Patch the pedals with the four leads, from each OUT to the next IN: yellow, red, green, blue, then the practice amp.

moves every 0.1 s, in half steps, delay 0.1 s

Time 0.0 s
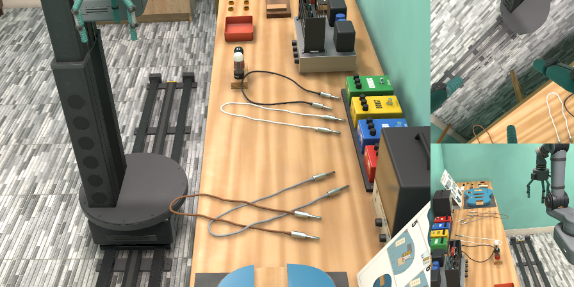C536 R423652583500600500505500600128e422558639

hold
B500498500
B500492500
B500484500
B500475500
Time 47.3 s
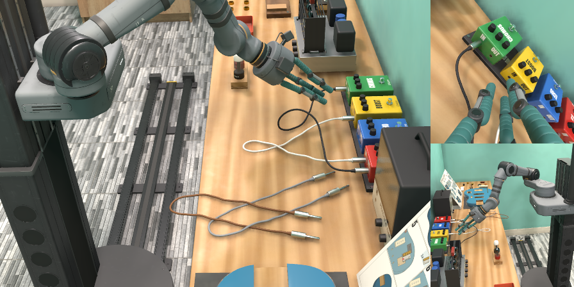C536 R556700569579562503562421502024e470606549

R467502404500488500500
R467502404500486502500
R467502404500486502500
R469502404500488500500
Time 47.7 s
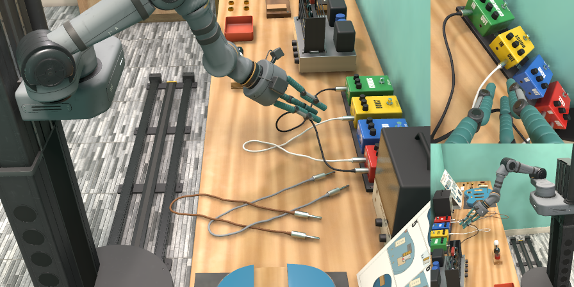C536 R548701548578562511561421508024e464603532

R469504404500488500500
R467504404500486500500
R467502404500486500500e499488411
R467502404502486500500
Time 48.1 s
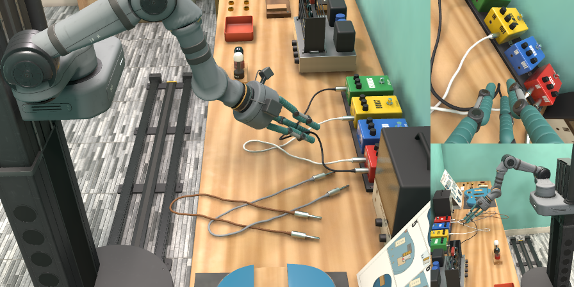C536 R541701527577561518560421514024e461601514

R469504406502486502500
R469506404500488502500
R474516417500488500500
R477530433500488500500
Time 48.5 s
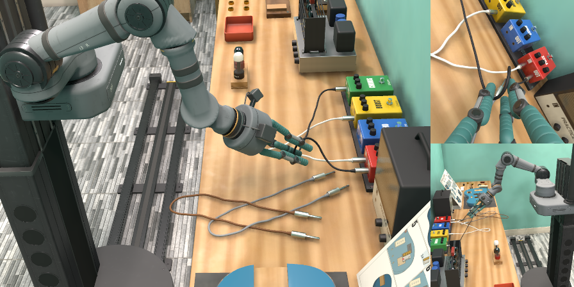C536 R535702510575562524559421518024e460601499

R485534452500490500500
R489530467498494500500
R492516479
R495506487
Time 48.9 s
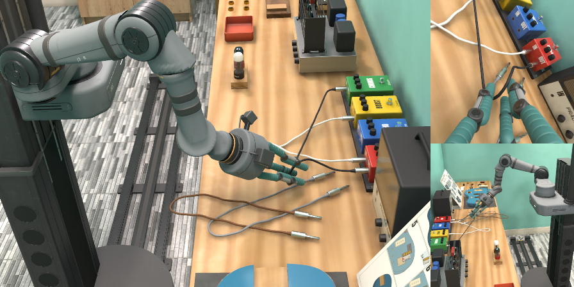C536 R532709502573561530557421522024e460608487

hold
hold
R497482490
R493464489
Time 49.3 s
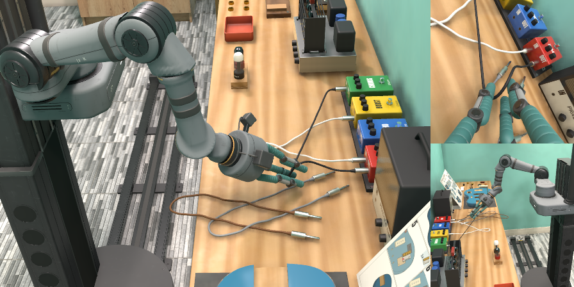C536 R531708502573561530557421522024e460607487

R487446487
R483438484
R484444482
R486458482
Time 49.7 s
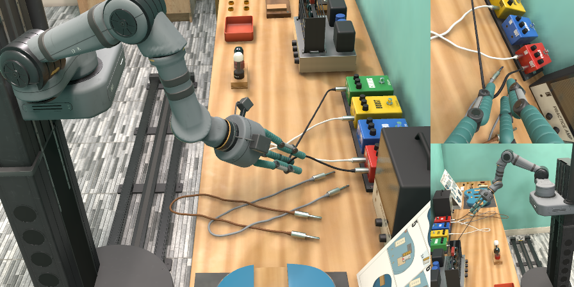C536 R529696501573562529558421522024e455596488

R493476491
hold
hold
hold
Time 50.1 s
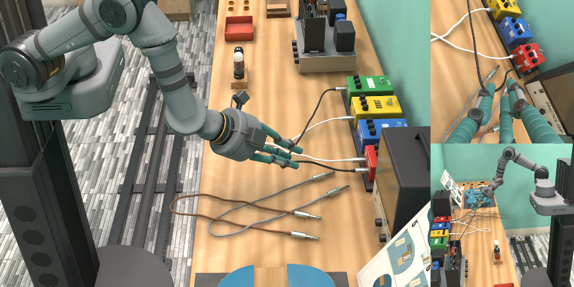C536 R528694500573562529558421522024e453594487

hold
hold
R517502510
R534506521
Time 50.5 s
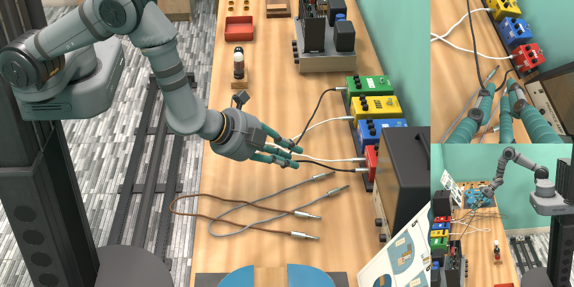C536 R528694500573562529558421522024e453594487

R551512533500502500500
R561516538
R562524540500502500500
R555536534
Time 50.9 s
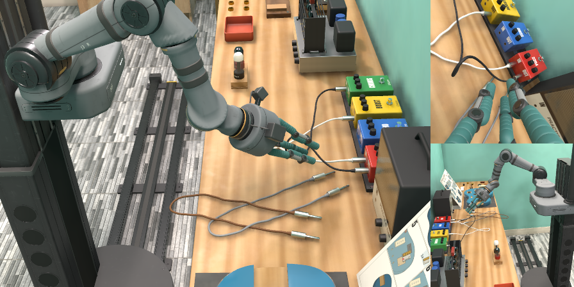C536 R542697508573562529558421521024e463598494

R536552522500502500500
R515564510
R502558502
R496544498
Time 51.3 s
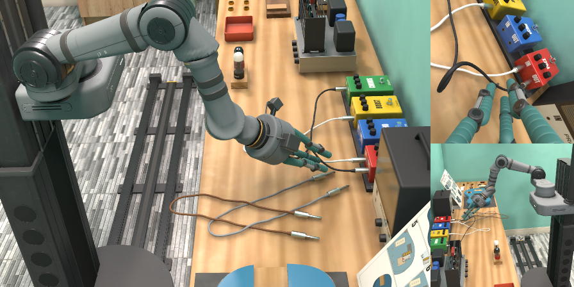C536 R547709511573562528558421521024e470609496

R484530494
R475520491
R469514489
R473510489
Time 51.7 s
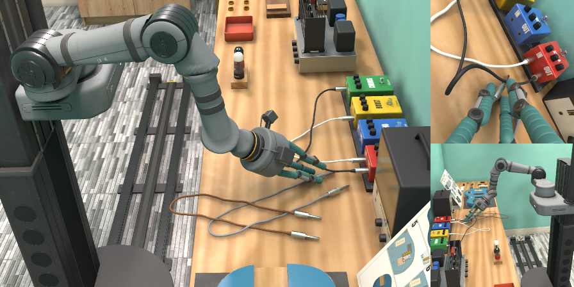C536 R543714509574562528558421521024e470613494

R485508492
R494508499500500500476
R494510499
R494512499
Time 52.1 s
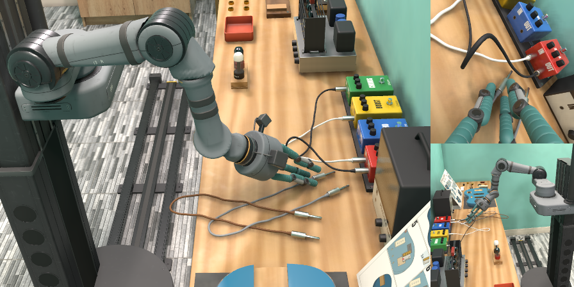C536 R540715509575561528557420521019e469614493

hold
hold
R498506502
hold
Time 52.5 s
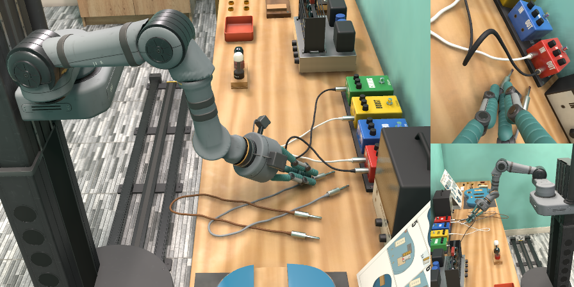C536 R540716508575561528557421521010e469614493

hold
hold
hold
hold
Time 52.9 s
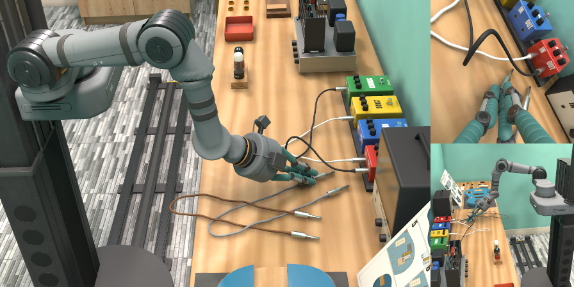C536 R540716508574561528557421521009e469614493

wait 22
R482502494
R465494488
R457470484
R463440488
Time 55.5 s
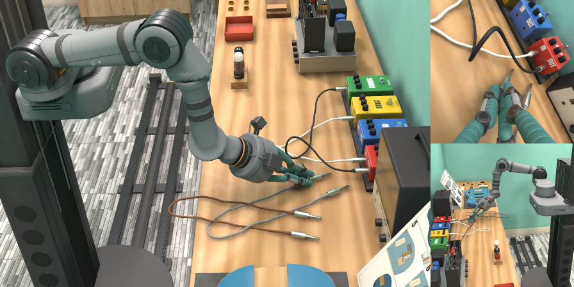C536 R535715506574561527558421521009e465611491

R479416494
R494404499
R504404517502500502500e459420524
R510416537e466430539
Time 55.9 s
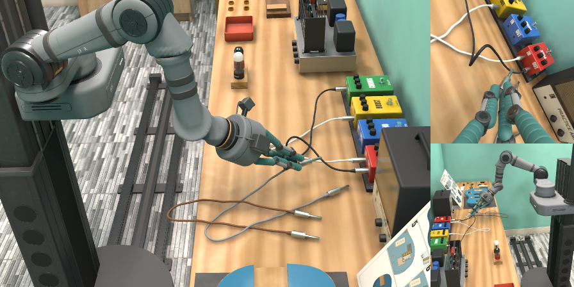C536 R531696505574562527558421521009e456593493

R516448566500506500500
R521482593500512500500
R524500603500514500500
R524502605500514498500
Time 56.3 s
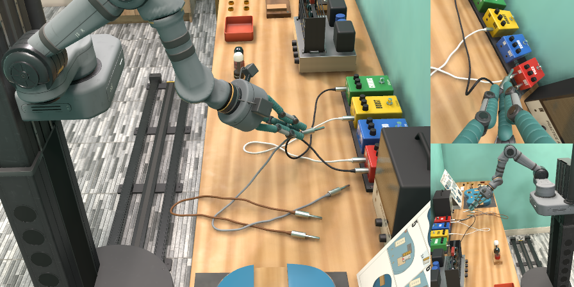C536 R535687521575562524560422517009e456587509

R524506603500514498500
R526512601500514500500
R528516599500516500500
R528520597500516500500
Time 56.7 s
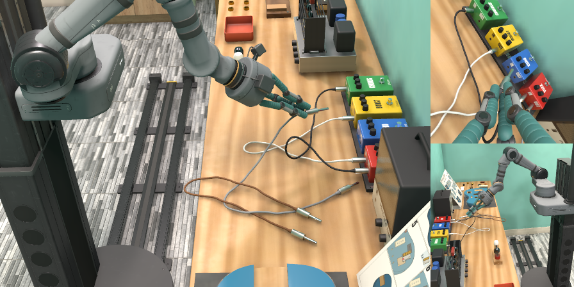C536 R540689543577562516561421511009e460591528

R530520598500514500500
R530522598500514500500
R530524598500516498500
R531524596500516498500
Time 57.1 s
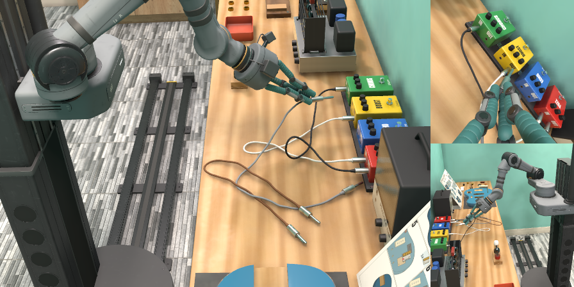C536 R546693562578562509562422505009e464595543

R533526596500514500500
R533530590500514500500
R531540569500516498500
R526548543500514498500
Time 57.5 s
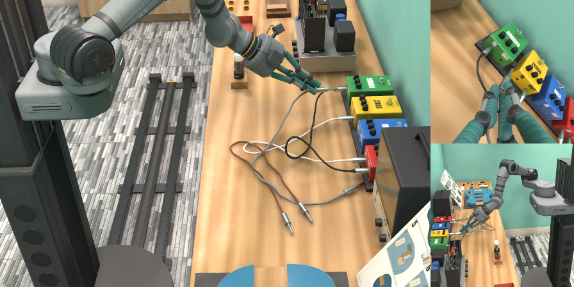C536 R554700585578562499562422497009e474606566

R520542522500510498500
R515530508500506500500
R508514501
hold
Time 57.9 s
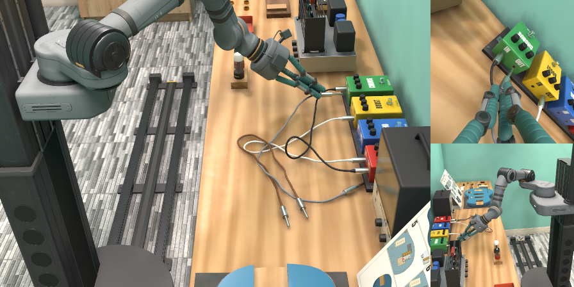C536 R557709589578562493562422494009e477613572

R500500500
hold
hold
hold
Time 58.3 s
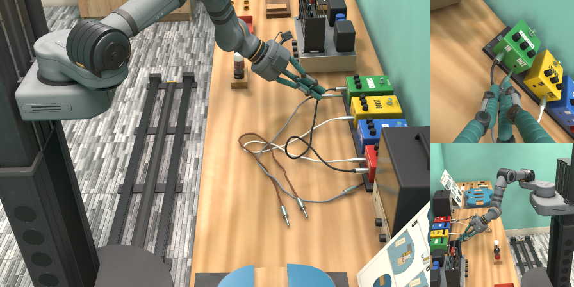C536 R557709589578562494562422494009e477613572

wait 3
R506502499500502500500
R510502497
R512502497500502500500
R514500497
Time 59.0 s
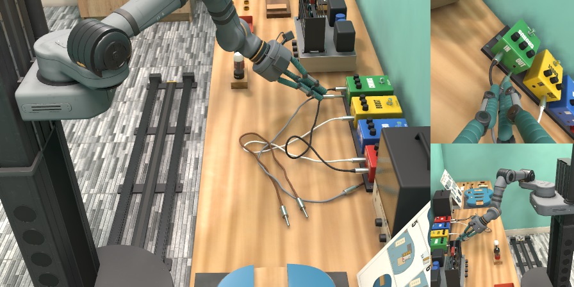C536 R559709589578562493562422493009e479614572

R516500500
R520500502
R526500501
R532498501
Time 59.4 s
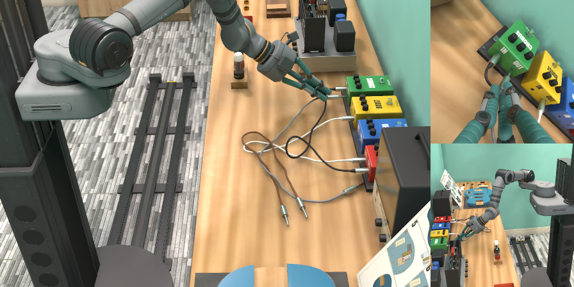C536 R562709588578562492562422493009e481614572

R536496502
R544492500
R544494498
R546494499
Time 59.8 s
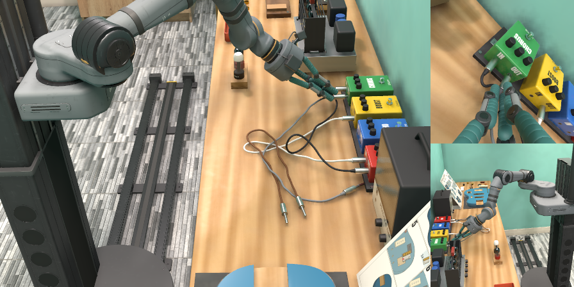C536 R566709588577564492563423493009e484615572

R534494497
hold
R522494498
R512494499
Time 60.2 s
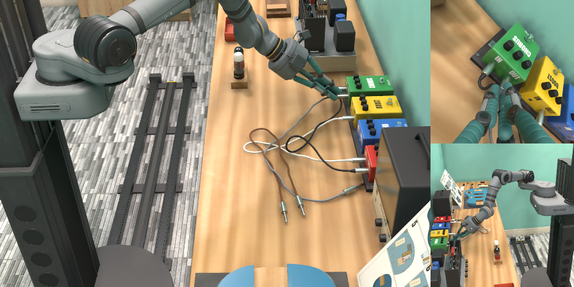C536 R568709588576565492564424493009e485614571

R504496498
R498496500
hold
R498496500
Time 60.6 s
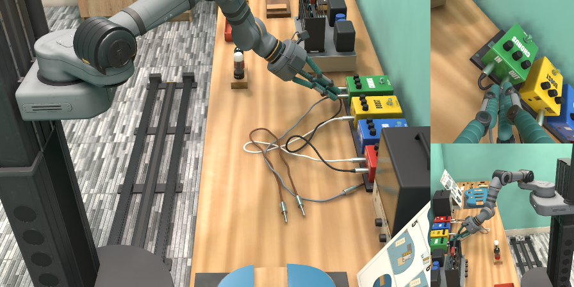C536 R568709588578563493562422493008e484615571

hold
R498496500500500498500
hold
hold
hold
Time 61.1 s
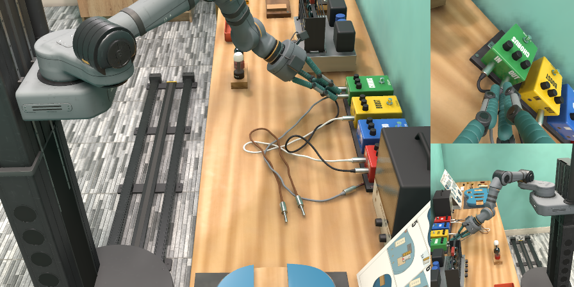C536 R568709588578562493562422493008e484615571

hold
hold
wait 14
R500494500500500500516
R500488500
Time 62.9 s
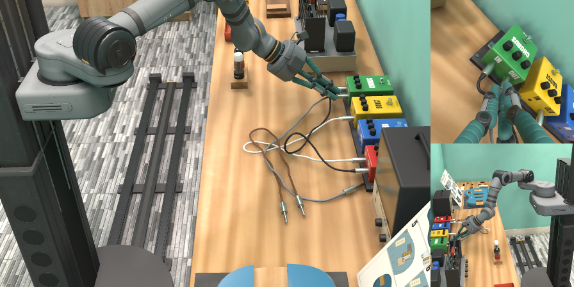C536 R568709588578562493562422493008e484615571

R498480498
R494470495
R489452489e482464482
R486440480
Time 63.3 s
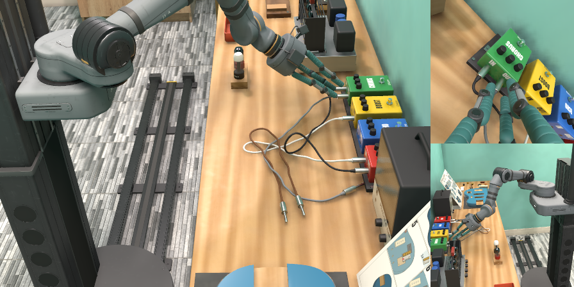C536 R567701587578562493562422493024e481609569

R487452448500494500500
R490472421500486500500
R492490403500484500500
R492498401500484500500
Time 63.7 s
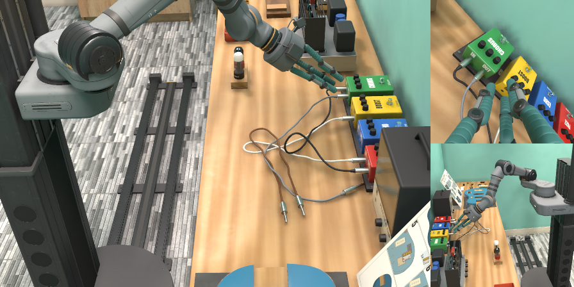C536 R565694572579562499562421498024e476602554

R492502401500484500500
R492500401500484500500
R492500401500484500500
R494502401500484500500
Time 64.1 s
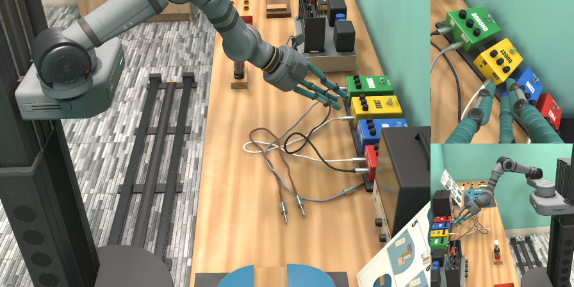C536 R563694551579561508561421505024e470602534

R494502399500484502500
R494502397500484502500
R494502399500484500500
R492502401502482500500
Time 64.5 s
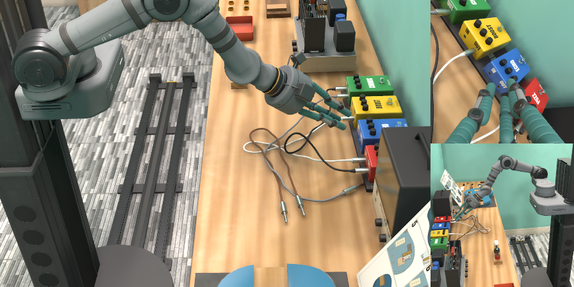C536 R561694532577562515561421512024e467603520

R492502403502482500500
R492504403500484500500
R485508406498484500500
R475512409500482500500
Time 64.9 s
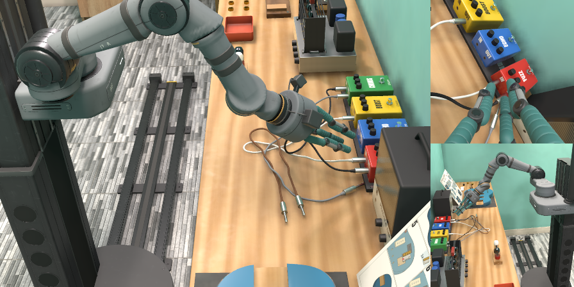C536 R559695508575561526558421519024e470602497

R465520412500482502500
R460528416500484502500
R467540432500484500500e486542436
R473548449500486500500
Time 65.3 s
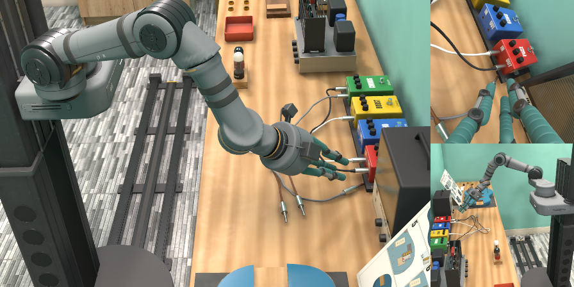C536 R552700492571562534556421525024e469604484

R483546468498490500500
R491536485498492500500
R496522496
R498506498500500500500
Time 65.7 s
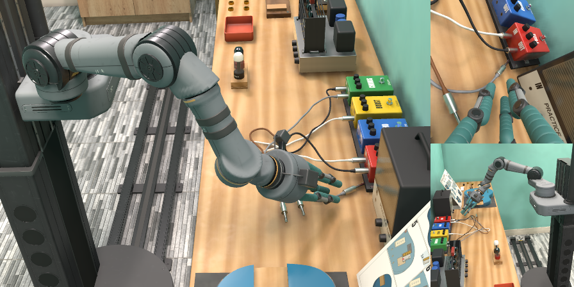C536 R548709486568562539554421530024e469615475

hold
R500500500
R504502502
R516502518500502500500
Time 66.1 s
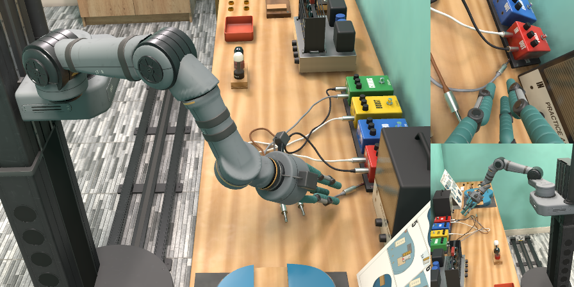C536 R548709486568562539554421530024e469615475

R529506533
R534518540500502500500
R531528535
R520528522500502500500
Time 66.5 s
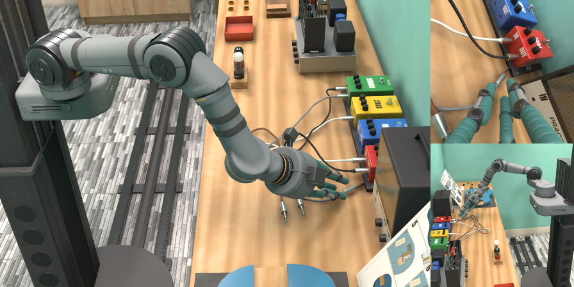C536 R554712492569562538554421529024e473617479

R507520509
R502512500
R500508500500500500476
R500510500
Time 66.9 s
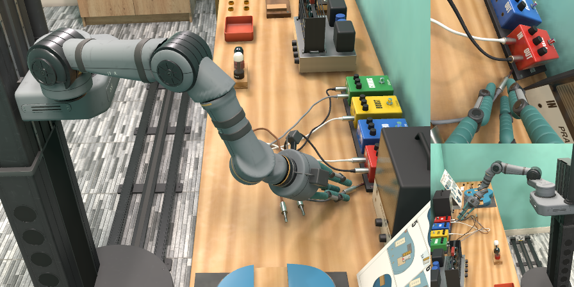C536 R556715494569561538554421529024e476620481

R498512500
hold
hold
R498506504502500502500
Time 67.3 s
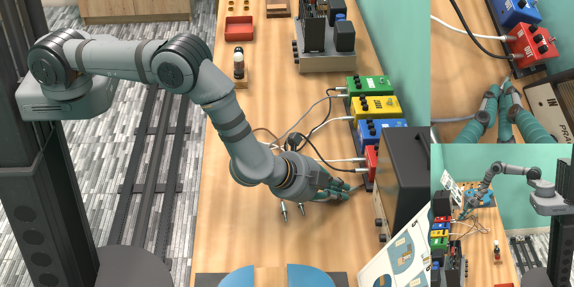C536 R556716493570561537554421529010e476621481

hold
hold
hold
hold
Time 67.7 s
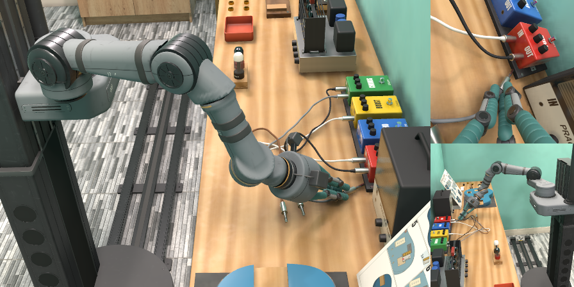C536 R556716493570561537554421528009e476621481

hold
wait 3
R486496497
R473482491
R473450487
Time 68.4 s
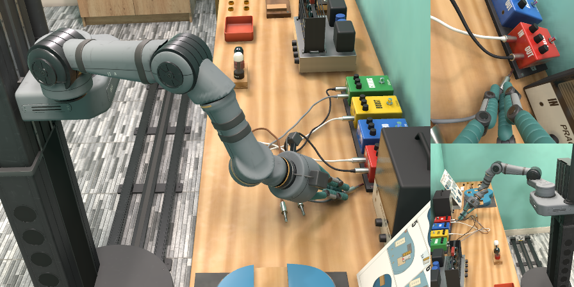C536 R554715493569562537555421528009e474619480

R483426492500500500500e470438501
R492416515500506500500
R500420540500514500500
R505448573500522500500
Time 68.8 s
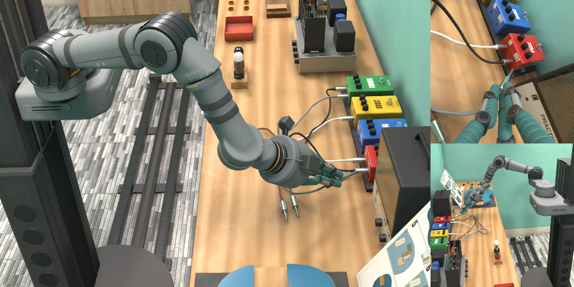C536 R551700494571561535556421526009e468603485

R506482597500524500500
R505498607500524500500e488492599
R506500605500526500500
R503498607502526500500
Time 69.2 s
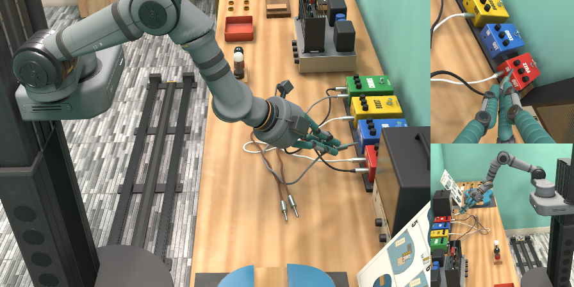C536 R552695512575562523559421517009e466599500

R505502609502526500500
R508514605500526500500
R509528595500526500500
R507544567500526500500
